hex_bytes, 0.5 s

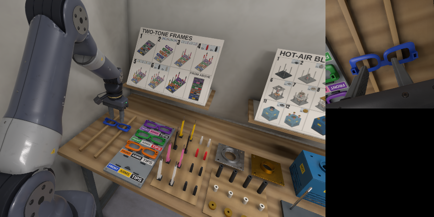R -185 511 660, 0 100 0, -92 0 40, 46. Camera 568, 4 55 83, 100 -8 0

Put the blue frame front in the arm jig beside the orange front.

7E58388AC800800800945
